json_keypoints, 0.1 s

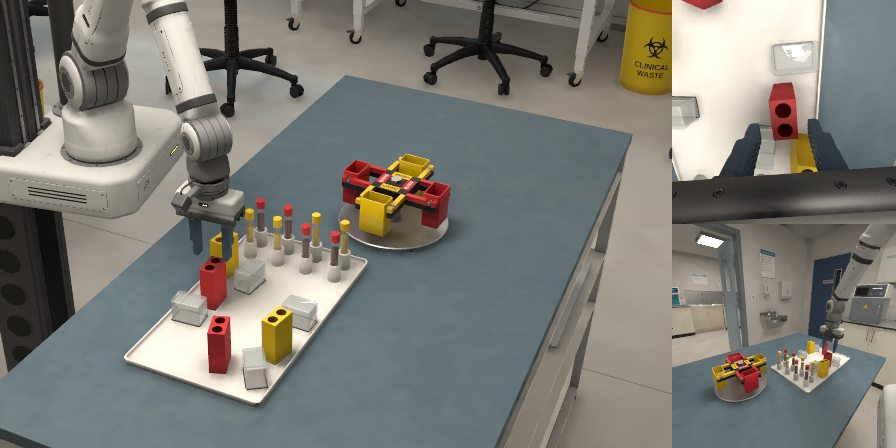R 398 -282 118, 0 1 -100, -99 12 0, 46. Base. Camera 920 -1674 1093, -18 83 -53, 97 23 3
{"arm": {"points": [397.1, -283.0, 237.5, 430.4, -286.0, 117.6, 364.6, -278.4, 117.4]}, "base": [0.0, 0.0, 0.000]}

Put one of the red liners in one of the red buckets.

{"arm": {"points": [396.6, -283.3, 235.6, 429.5, -286.6, 115.6, 363.7, -278.9, 115.6]}, "base": [-0.1, 0.0, 0.000]}
